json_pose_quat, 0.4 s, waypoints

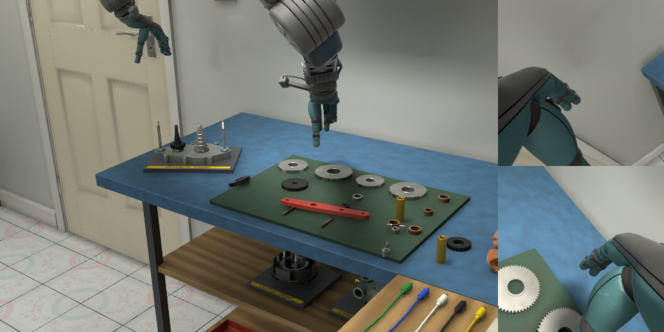R 380 -197 913, 0 0 -100, 76 65 0, 96, tips 15 -12 123, 24 105 125, 6 106 125, -10 40 66. L 299 491 1012, 1 0 -100, -99 -17 -1, 96, tips 15 12 123, 21 -106 124, 4 -106 125, -13 -107 122. Base. Camera -648 -1366 1473, 53 76 -38, 81 -59 -5
{"right": {"position": [0.380, -0.197, 0.913], "rotation": [0.001, -0.419, -0.908, 0.001], "gripper": 0.096, "thumb": [0.015, -0.012, 0.123], "index": [0.024, 0.105, 0.125], "middle": [0.006, 0.106, 0.125], "ring": [-0.010, 0.040, 0.066]}, "left": {"position": [0.299, 0.491, 1.012], "rotation": [0.004, -0.765, 0.644, -0.002], "gripper": 0.096, "thumb": [0.015, 0.012, 0.123], "index": [0.021, -0.106, 0.124], "middle": [0.004, -0.106, 0.125], "ring": [-0.013, -0.107, 0.122]}, "base": [0.000, 0.000, 0.000]}

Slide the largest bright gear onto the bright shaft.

{"right": {"position": [0.409, -0.244, 0.863], "rotation": [-0.001, -0.429, -0.903, 0.003], "thumb": [0.015, -0.013, 0.123], "index": [0.023, 0.105, 0.125], "middle": [0.006, 0.106, 0.126]}}
